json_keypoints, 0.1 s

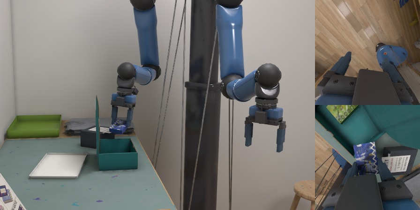R 281 -168 128, 8 -6 -99, 33 -94 8, 57. L 363 507 167, 0 0 -100, 0 -100 0, 94. Base. Camera 1618 1006 527, -79 -58 -18, -59 80 2
{"right": {"points": [271.5, -160.5, 247.8, 268.6, -131.5, 125.1, 293.9, -204.2, 131.6]}, "left": {"points": [362.6, 507.4, 287.2, 362.7, 450.5, 167.2, 362.6, 564.5, 167.2]}, "base": [0.0, 0.0, 0.000]}

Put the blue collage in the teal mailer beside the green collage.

{"right": {"points": [286.9, -141.6, 238.0, 302.6, -115.1, 116.6, 305.4, -186.3, 122.5]}, "left": {"points": [362.8, 507.6, 287.1, 362.9, 450.6, 167.1, 362.8, 564.6, 167.1]}, "base": [-0.2, 0.0, 0.000]}
